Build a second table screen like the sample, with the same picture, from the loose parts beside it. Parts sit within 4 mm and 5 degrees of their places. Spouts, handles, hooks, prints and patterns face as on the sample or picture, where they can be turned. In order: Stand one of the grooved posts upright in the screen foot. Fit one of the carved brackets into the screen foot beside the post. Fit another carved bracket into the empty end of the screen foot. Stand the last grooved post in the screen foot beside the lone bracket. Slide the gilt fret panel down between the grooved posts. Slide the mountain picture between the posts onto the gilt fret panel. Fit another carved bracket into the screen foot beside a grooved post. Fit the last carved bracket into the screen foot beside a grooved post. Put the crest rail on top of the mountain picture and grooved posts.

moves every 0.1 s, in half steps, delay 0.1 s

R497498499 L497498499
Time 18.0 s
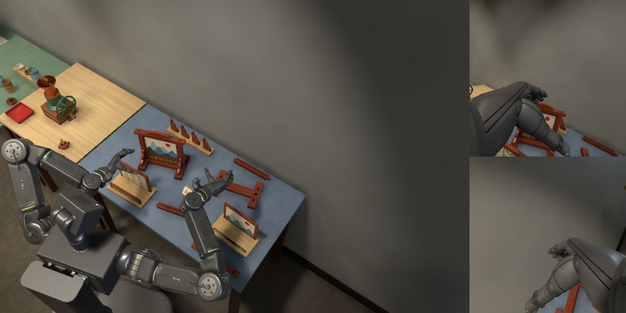C554 R493823458498521598599515499081t513490603i518589604m503590605r489590602l476588586e493827346 L405838477583547531521526406081t513510603i518411604m503411605r489410602l476412586e305805463

R497494499 L497494499
R497482497e500482500 L497482499e500484500
R497468497e500470500 L497470497e501470502
R497464497e503466501 L497466497e501464502
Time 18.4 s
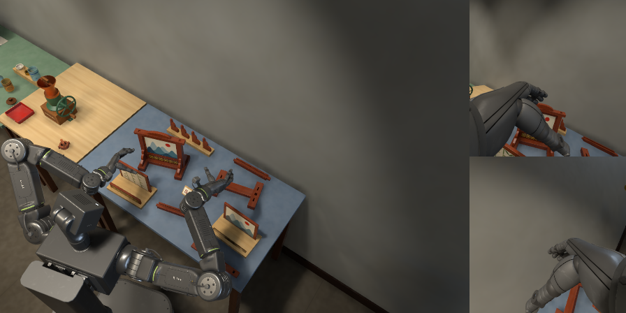C554 R493820458497521598599515499081t513490603i518589604m503590605r489590602l476588586e493824346 L405836477583547532521526406081t513510603i518411604m503411605r489410602l476412586e305803463

R497474497e501476502 L497476497e501474502
R497488499
hold
hold
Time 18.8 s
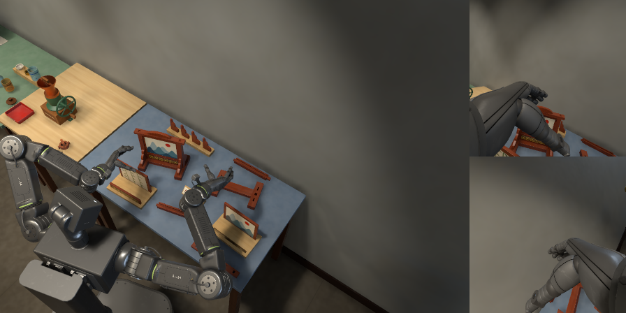C554 R493817458497521598599515499081t513490603i518589604m503590605r489590602l476588586e493821346 L405833477583547531521526406081t513510603i518411604m503411605r489410602l476412586e305800463

hold
hold
B502500500
B510498499
B523496499
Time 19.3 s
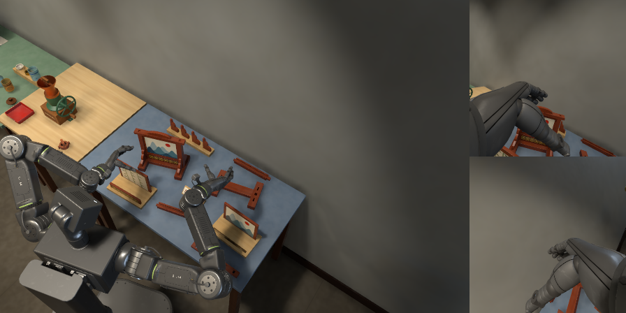C554 R493817458498521598599515499081t513490603i518589604m503590605r489590602l476588586e494821347 L405833477583547532521527406081t513510603i518411604m503411605r489410602l476412586e306800464

B535495498
B544494497
B550492497
B551492497
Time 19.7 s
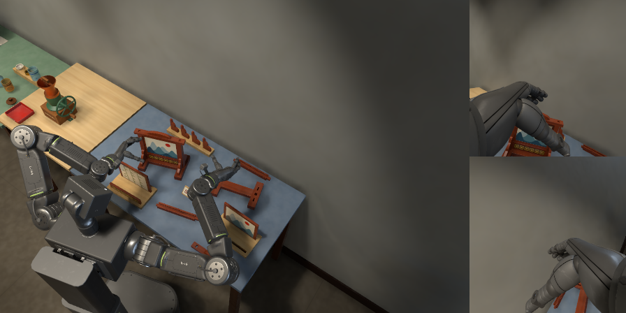C554 R503817474498522598599515498081t513490603i518589604m503590605r489590602l476588586e502821363 L414833494583547531520526406081t513510603i518411604m503411605r489410602l476412586e315800481

B547493497
B539494497
B528495498
B515497499
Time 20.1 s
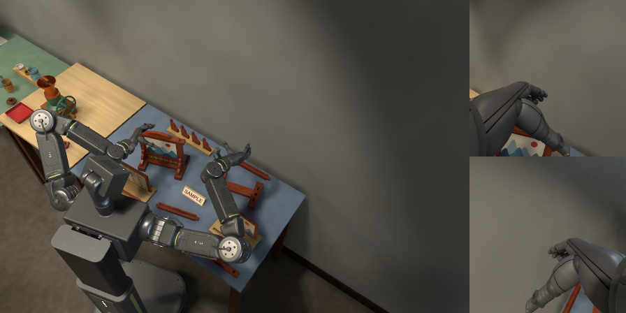C554 R512818490499522598599515498081t513490603i518589604m503590605r489590602l476588586e510821377 L424833510583547530519526405081t513510603i518411604m503411605r489410602l476412586e324800497

hold
hold
hold
hold
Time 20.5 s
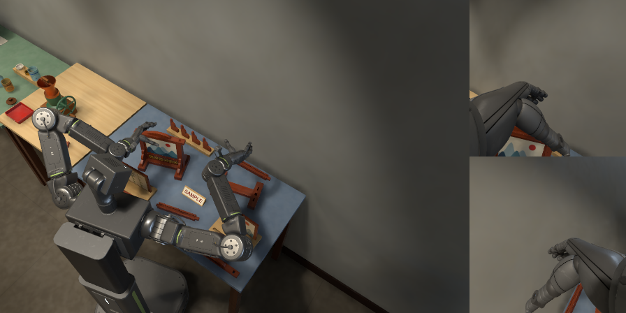C554 R512817488499521598599515498081t513490603i518589604m503590605r489590602l476588586e510821378 L424832509583547530519527406081t513510603i518411604m503411605r489410602l476412586e324800497

hold
hold
hold
hold
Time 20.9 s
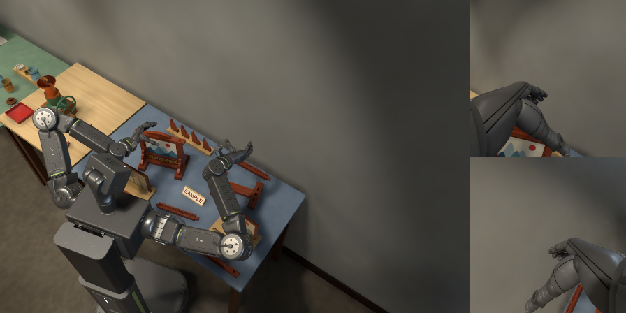C554 R512817490499522598599515498081t513490603i518589604m503590605r489590602l476588586e510821378 L424833510583547530519526405081t513510603i518411604m503411605r489410602l476412586e324800498

hold
hold
hold
R492492492
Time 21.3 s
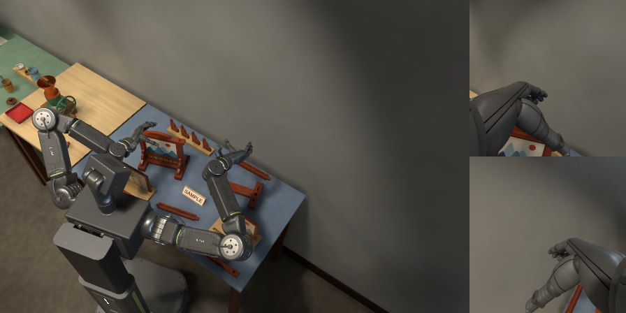C554 R512817489499521598599515498081t513490603i518589604m503590605r489590602l476588586e510821378 L424833510583547530519526406081t513510603i518411604m503411605r489410602l476412586e324800498

R487482484
R477466471
R468450461
R459436450
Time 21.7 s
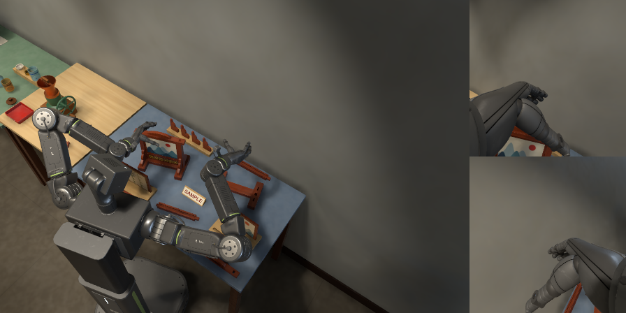C554 R509813486499521598599515498081t513490603i518589604m503590605r489590602l476588586e509820375 L424833510583547530519526406081t513510603i518411604m503411605r489410602l476412586e324800498

R452426442e460460456
R447420438e445450447
R447418436e443454448
R451424440e446462454
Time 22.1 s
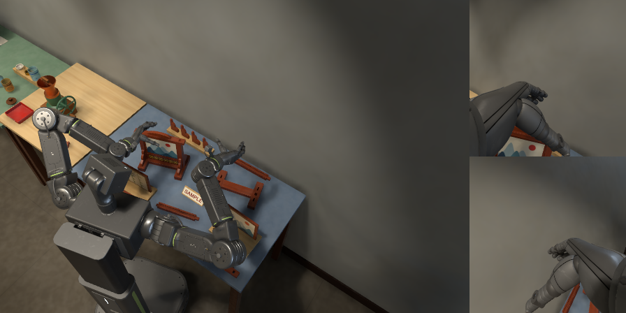C554 R502800476499521598599515497081t513490603i518589604m503590605r489590602l476588586e501813368 L424833510583547530519526406081t513510603i518411604m503411605r489410602l476412586e325800498

R457434449e442464455
R466450460e452472464
R475462472e468482477
Re485492489
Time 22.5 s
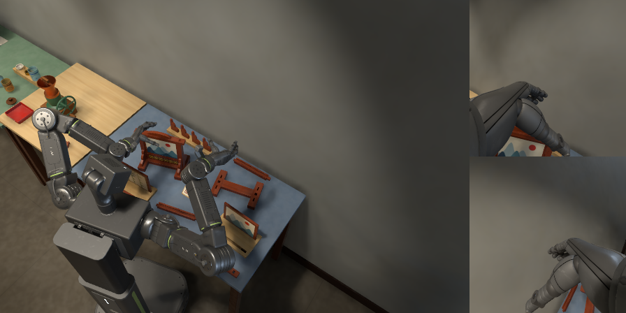C554 R495791469499521598599515497081t513490603i518589604m503590605r489590602l476588586e493808361 L424833510583547530519526406081t513510603i518411604m503411605r489410602l476412586e324800498

R494490492
hold
hold
hold
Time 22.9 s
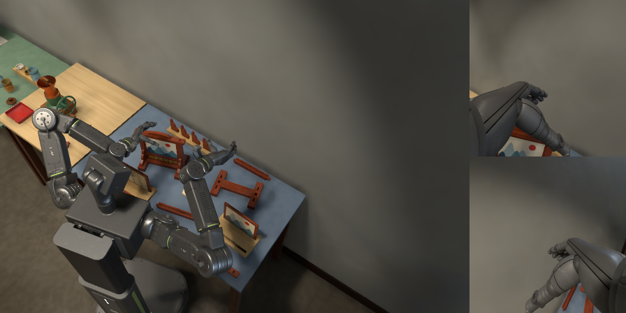C554 R495790468499521598599515498081t513490603i518589604m503590605r489590602l476588586e492808361 L424833510583547530519526406081t513510603i518411604m503411605r489410602l476412586e324800498

hold
hold
hold
R495498498
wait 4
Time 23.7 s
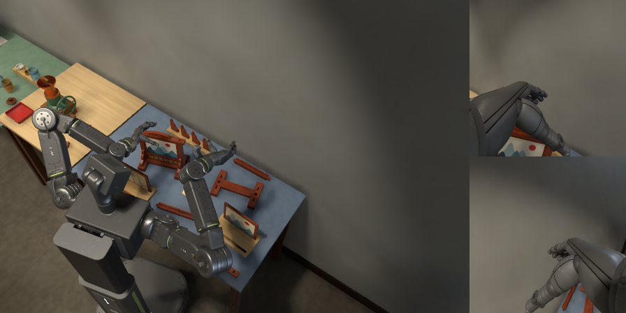C554 R495790468499521598599515498081t513490603i518589604m503590605r489590602l476588586e492808361 L424833510583547530519526406081t513510603i518411604m503411605r489410602l476412586e324800498

hold
R506498498
R524498496501500502500
R557502495500502504500
R594512497497502508500
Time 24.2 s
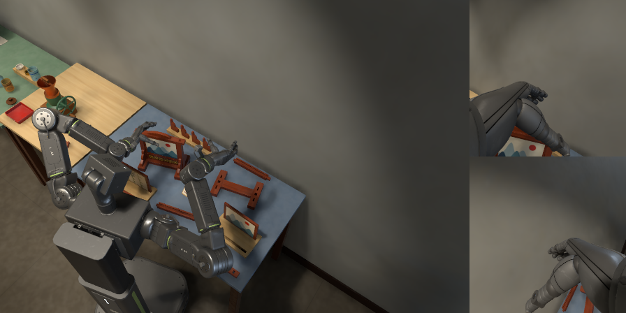C554 R498790468499521598599516498081t513490603i518589604m503590605r489590602l476588586e494810361 L424833510583547530519526406081t513510603i518411604m503411605r489410602l476412586e324800498

R629528502493504509500e560568524
R658558513488502512500e573586539
R676596532479500513500e581602557
R683642557470496511500e581612579
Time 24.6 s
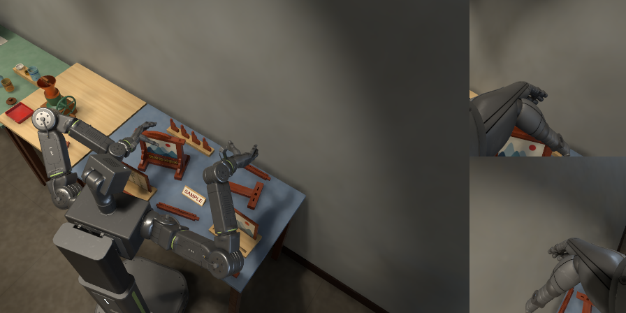C554 R523798469498527596597522496081t513490603i518589604m503590605r489590602l476588586e505823366 L424833510583547530519526406081t513510603i518411604m503411605r489410602l476412586e324800498

R671692586456490510500e578620602
R640738619443480505500
R593774647429468497500e557618654 Le500500500
R539796668418454487500e537612675
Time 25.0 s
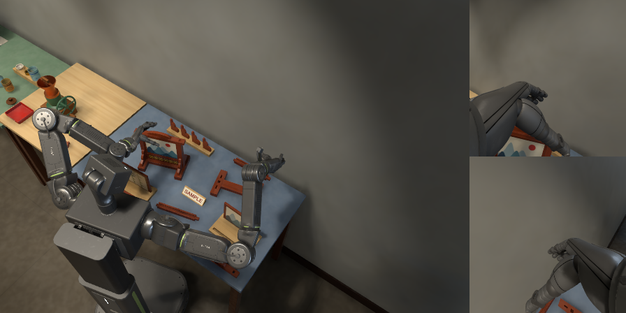C554 R549835486486553583597526499081t513490603i518589604m503590605r489590602l476588586e518844385 L424833510583547530519527406081t513510603i518411604m503411605r489410602l476412586e324800498

R483794679410440473500e516590695
R435776675407430459500e494566705
R408742661404422447500e469544704
R397698637406416438500e450526695
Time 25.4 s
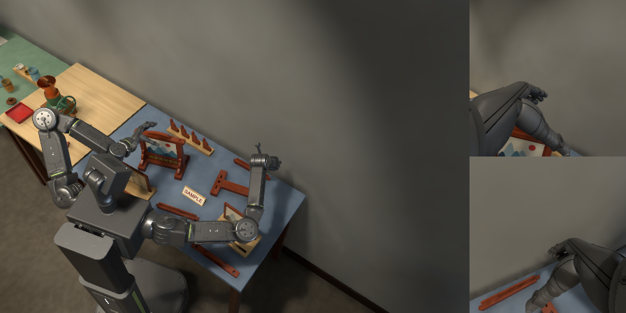C554 R544884514476590536595515526081t513490603i518589604m503590605r489590602l476588586e519857418 L424833510583547530519526406081t513510603i518411604m503411605r489410602l476412586e324800498

R403648615409416430500e433510685
R417600596416420425500e422492665
R435552582424426424500e417482646
R454514570434436426500e417476622
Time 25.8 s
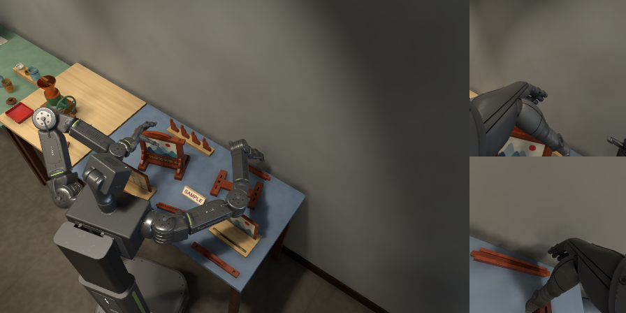C554 R531906531511598482577503564081t513490603i518589604m503590605r489590602l476588586e508857447 L424833510583547530519526406081t513510603i518411604m503411605r489410602l476412586e325800498

R466484558444448430500e422476598
R476470547457460440500e434478574
R483466536467470453500e447482553
R488474523480482469500
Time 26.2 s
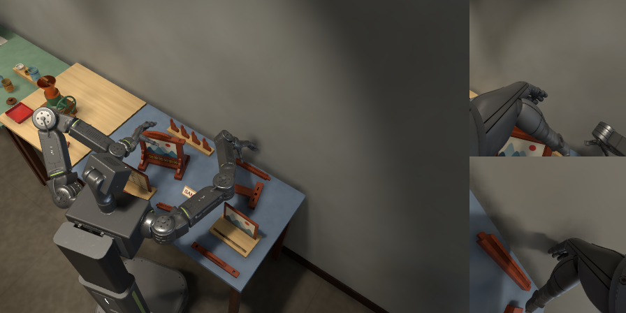C554 R528902539550579464558500582081t513490603i518589604m503590605r489590602l476588586e497853461 L424833510583547530519526406081t513510603i518411604m503411605r489410602l476412586e325800498

R494482511
R497492503497496493500
hold
hold
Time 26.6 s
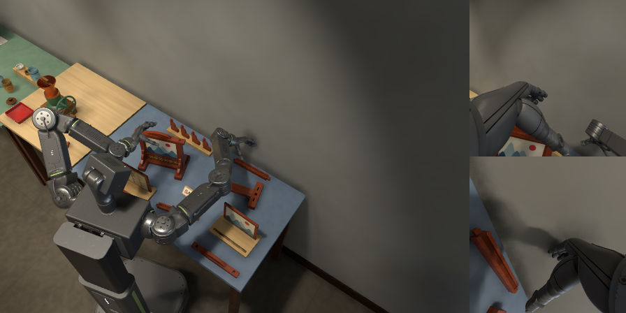C554 R527900541557573463554500584081t513490603i518589604m503589606r489590602l476588586e495852463 L424833510583547530519526406081t513510603i518411604m503411605r489410602l476412586e324800497

R499498498500500500500
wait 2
Rr500495501l500499500
Ri501500500m501501500r500472499l501485506
Ri502500500r501448478l504459500
Rm502501500r502452460l506447479
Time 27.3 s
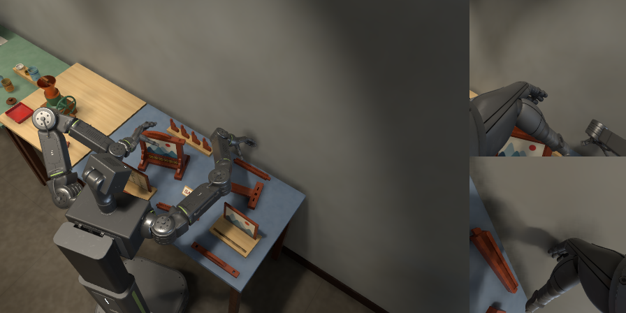C554 R527900541557573463554500584081t513490603i518589604m504588606r490573603l477579589e494852463 L424833510583547530519526406081t513510603i518411604m503411605r489410602l476412586e324800497

Rr501473457l504462462
Rl501485465
Rm501502499l500500483
Rr500500496l500500494
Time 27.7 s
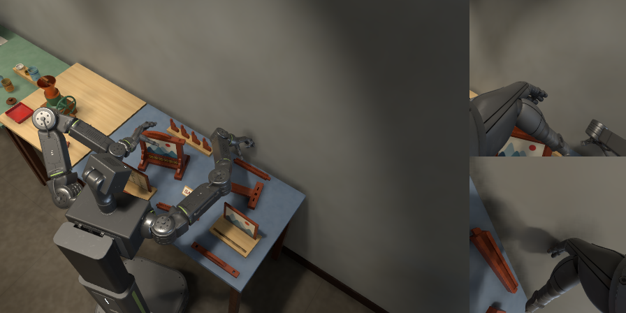C554 R527900541557573463554500584081t513489603i520589604m505588606r491534558l481532554e494852463 L424833510583547530519526406081t513510603i518411604m503411605r489410602l476412586e324800497

R497498493t500505501i500492501m500496499l501500497
R493498483t500510501i500487501m500491500
R486500467t500511501i500486500m500488500e523484482
R479500446t500513500i500489500m500487500e532458469 Le501502502
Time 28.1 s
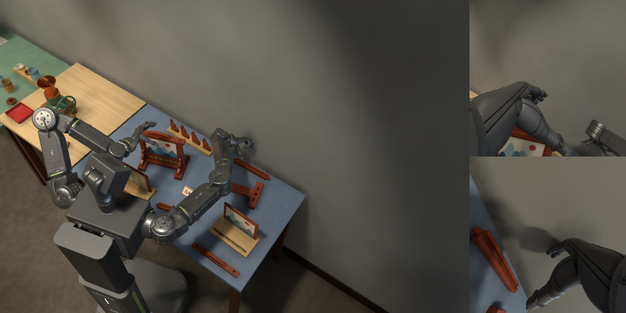C554 R527900539557573463554500584072t513496604i520579605m505582605r491534555l482533550e497851461 L424833510583547530519526405081t513510603i518411604m503411605r489410602l476412586e324800497

R474506428t500512500i500495500m500488500e535436464
R469514417t500505500i500495500m500495500e530430463
R473526427t500505500m500495500e518446475
R480536454t500510500i500494500m500496500e500470496
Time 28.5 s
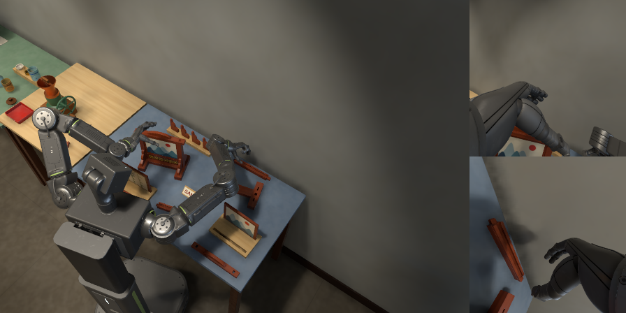C554 R522901529558573464554499584050t513508605i520570605m505571605r491534555l482533550e502841455 L424833510583547530519526406081t513510603i518411604m503411605r489410602l476412586e324800498

R496544495t500501500i500499500m500499500
R508552540t500507500i500496500m500496500
R519556566t500497500i500501500m500501500
R523558575
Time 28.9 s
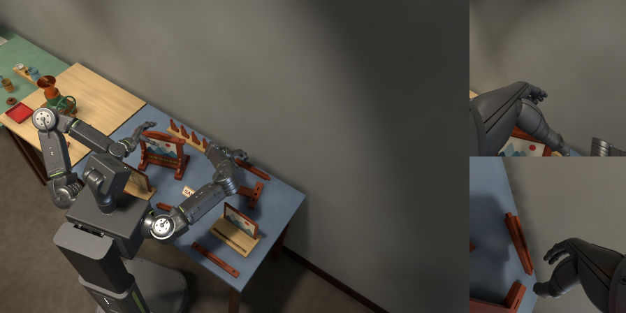C554 R522909529557573463554500584041t513513605i520566605m505567605r491534555l482533550e497844460 L424833510583547530519526406081t513510603i518411604m503411605r489410602l476412586e324800498

R524554566
R520550548
R514542529
R510532513
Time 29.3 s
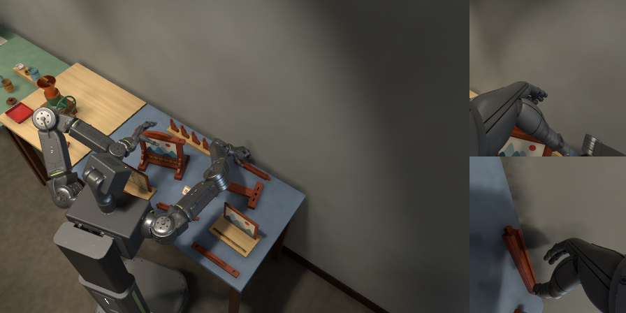C554 R526919539557573462555501584045t513511605i520568605m505569605r491534555l482533550e488854468 L424833510583547530519526406081t513510603i518411604m503411605r489410602l476412586e324800497

R503520503
R502510499
hold
hold
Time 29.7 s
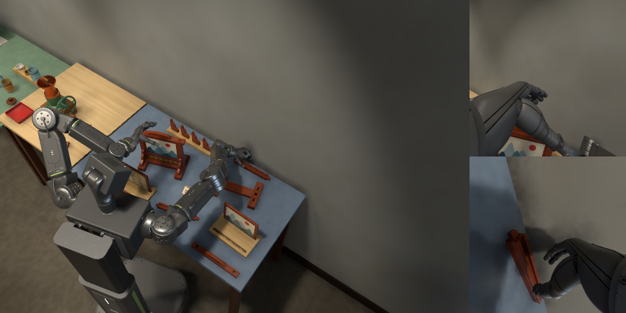C554 R527922541557573463554500584045t513510605i520568605m505569605r491534555l482533550e486857468 L424833510583547530519526406081t513510603i518411604m503411605r489410602l476412586e324800497

hold
R499504498
R499510498
R501522497
R503530497
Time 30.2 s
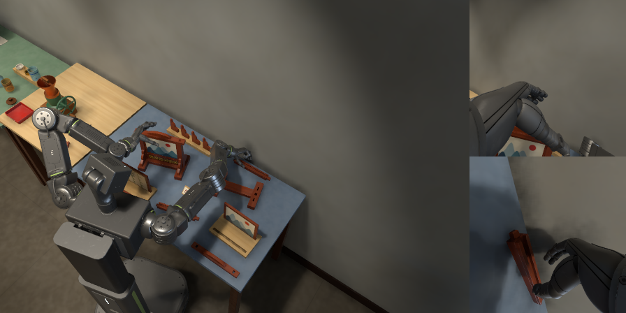C554 R527924541557573463554500584045t513510605i520568605m505569605r491534555l482533550e486858469 L424833510583547530519526406081t513510603i518411604m503411605r489410602l476412586e324800497

R505536496
R505534496
R504526494
R502516495
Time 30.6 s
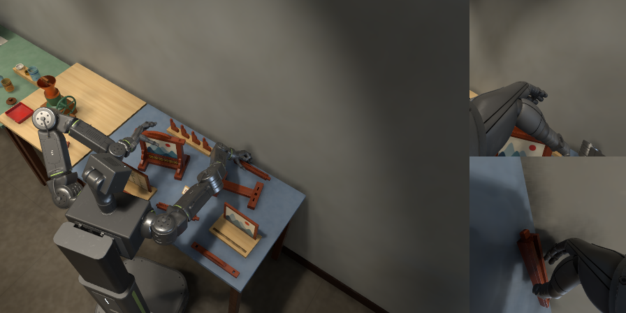C554 R528930541557573463554500584045t513510605i520568605m505569605r491534555l482533550e483863469 L424833510583547530519526406081t513510603i518411604m503411605r489410602l476412586e324800497

hold
hold
hold
hold
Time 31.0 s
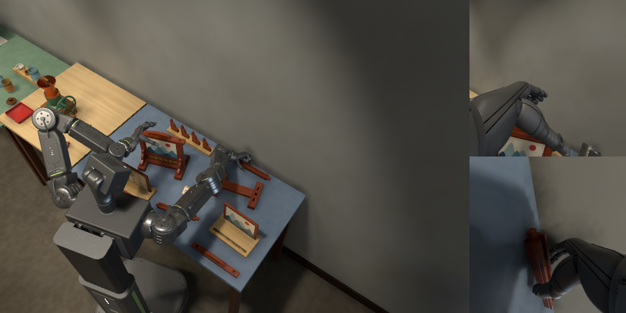C554 R529931540557573463554500584045t513510605i519568605m505569605r491534555l482533550e482864470 L424833510583547530519526406081t513510603i518411604m503411605r489410602l476412586e324800497

Ri501501500
Rt500503500i501498500m500497500
Rt500505500i501495500m500495500
Rm500495500
Rt500505500m500495500
Rt500504500i500495500m500495500
Rt500504500i500495500m500495500
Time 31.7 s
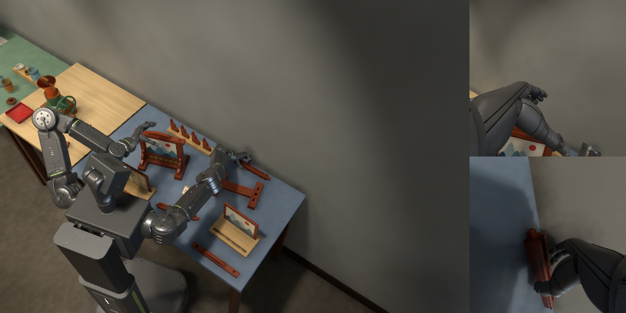C554 R529931541558573463554500584035t513516605i520564605m505562605r491534555l482533550e482864470 L424833510583547530519526406081t513510603i518411604m503411605r489410602l476412586e324800498

Rt500504500i500495500m500495500
Rt500505500i500495500m500495500
Rt500505500i501495500m500495500
Rt500505500i501495500m500499500
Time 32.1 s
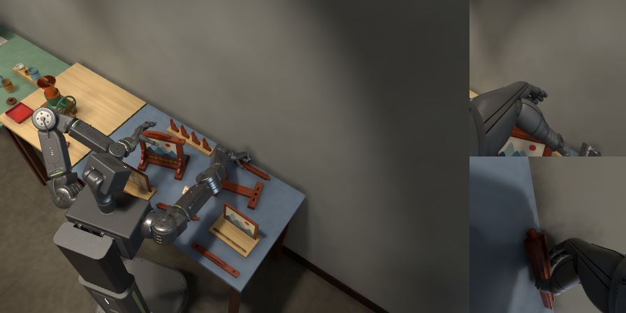C554 R529931541557573463554500584025t513520605i519559605m505557605r491534555l482533550e482864470 L424833510583547530519526406081t513510603i518411604m503411605r489410602l476412586e324800497

Rt500500499i501495500
Ri500494500
Rt500506499i500497499m500496499
Rt501516496i499494498m500493497r500500498l500500498
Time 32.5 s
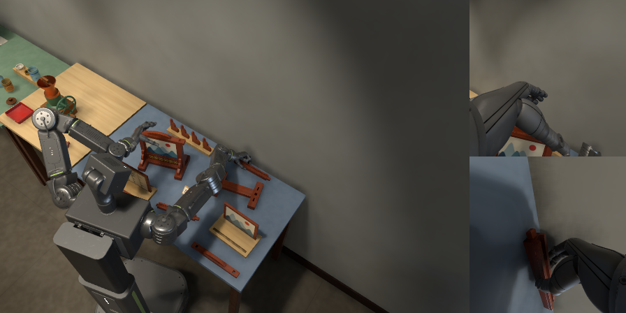C554 R529931541558573463554500584024t513520604i520556606m505556605r491534555l482533550e482864470 L424833510583547530519526406081t513510603i518411604m503411605r489410602l476412586e324800498

Rt502524493i499492497m499490496
Rt502525492i499490497m499489496r500500497l501500498
Rt502523492i499489497l501501498
R500496496r500500498
R500490496m500488495r500500498l500500498
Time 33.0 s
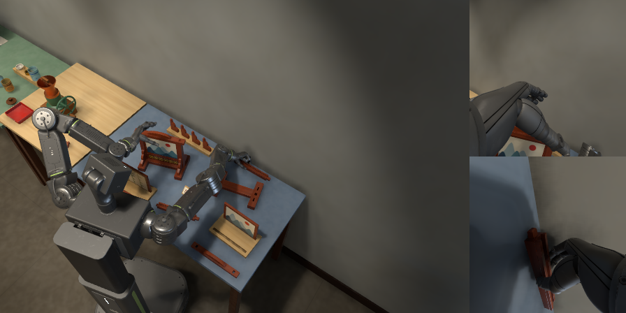C554 R529931541557573463554500584021t513523604i519556605m505556605r492534552l482533547e483864469 L424833510583547530519526406081t513510603i518411604m503411605r489410602l476412586e324800497

R500474496r500500498l500500498
R498458496t501515496i499492498m500491497r500500498
R498444496r500500498l500500498
R498436496t501517495r500501498l500501498
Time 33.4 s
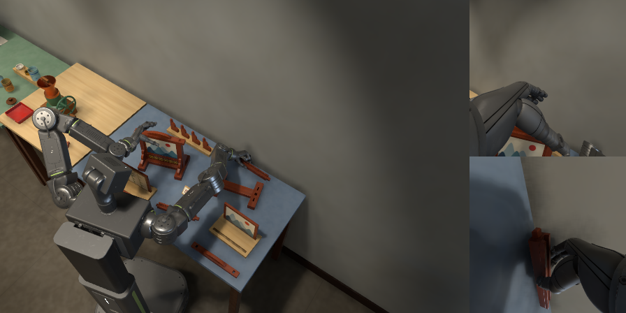C554 R529926540557573463554500584021t513523605i520556605m505556606r492533550l482533545e486859468 L424833510583547530519526406081t513510603i518411604m503411605r489410602l476412586e324800497

R498442496t501519494i499490497m499490496
R498456496t502522493i499489497m499489495r500501499
R499474498t502523492m500488495r500501499l500501499
R499486498
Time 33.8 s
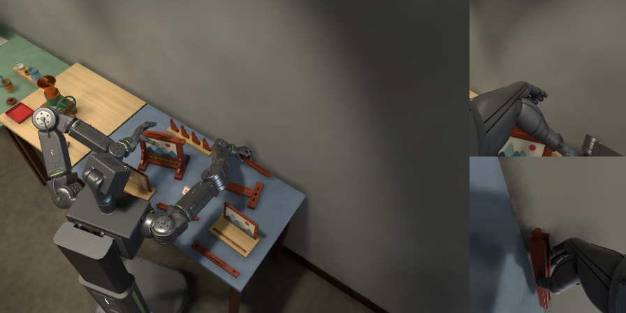C554 R529918540557573463554500584021t513523605i520556605m505556605r492535548l482535543e489854467 L424833510583547530519526406081t513510603i518411604m503411605r489410602l476412586e324800497

Rr500501499
hold
hold
R495486493500498504500
R490472491499498509500
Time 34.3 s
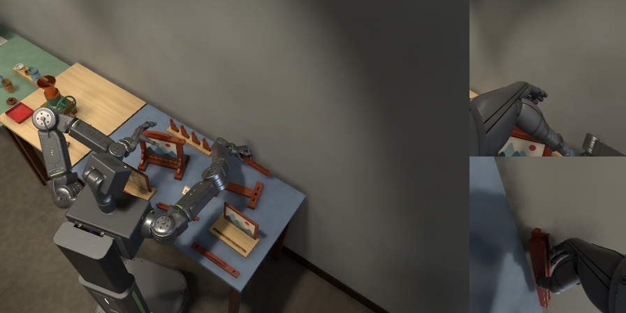C554 R529918540557573463554500584021t513523605i520556605m506556605r492535547l482535543e489853467 L424833510583547530519526406081t513510603i518411604m503411605r489410602l476412586e324800497

R481448486502496519500
R474428480503494527500e549452462
R467410473502492536500e556440448
R463402468503492542500e556444442
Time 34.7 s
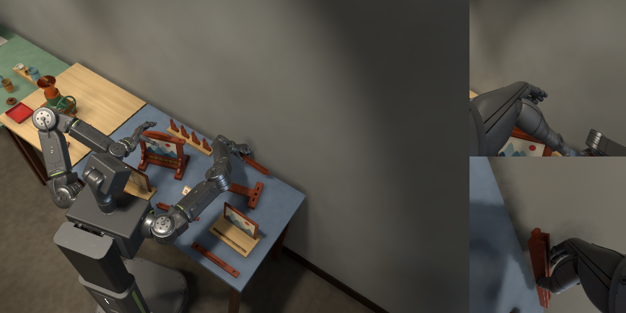C554 R525909538550579465552505586021t513523605i520556605m506556605r492535547l482535543e497845461 L424833510583547530519526405081t513510603i518411604m503411605r489410602l476412586e324800497

R462408466505492543500e549448442
R462422466509492546500
R463444468512494545500
R464462467513496547500
